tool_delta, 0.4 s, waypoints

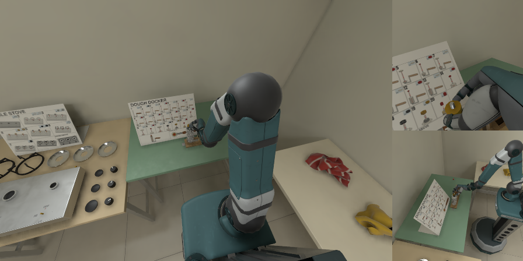R -37 590 532, -70 60 39, 49 0 87, 14, tips 14 27 124, 15 65 125, 7 45 62. Base. Head -10 50. Camera 778, 0 77 64, 100 0 0

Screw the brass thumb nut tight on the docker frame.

R502501501506481494487t501504499i500496499m500500500 B500500500
